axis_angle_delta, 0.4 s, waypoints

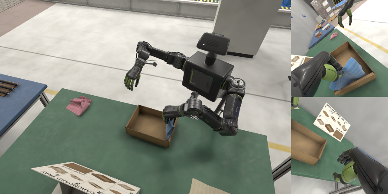R 461 -300 165, 26 3 -97, 95 15 26, 40, tips 15 19 124, 21 74 126, 4 74 125, -12 75 122, -28 77 109. L 510 31 162, -4 -10 -99, -33 94 -8, 0, tips 15 -36 125, 18 -51 126, 4 -49 126, -13 -47 122, -27 -49 110. Base. Camera 1060 357 1014, -50 -46 -73, -66 75 -2

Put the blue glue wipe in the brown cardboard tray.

right position: 0.0 0.0 0.0; gripper: 4.0; thumb: 0.0 0.0 0.0; middle: 0.0 0.0 -0.1; ring: 0.0 0.0 0.0
left position: 4.2 -11.6 -9.6; rotation: 0.93 0.36 0.00 13.8; thumb: 0.3 -2.5 -0.9; index: 0.1 1.4 -0.6; middle: 0.1 0.6 -0.3; ring: 0.0 -0.1 0.0; little: 0.0 0.0 0.0
base: 0.0 0.0 0.0
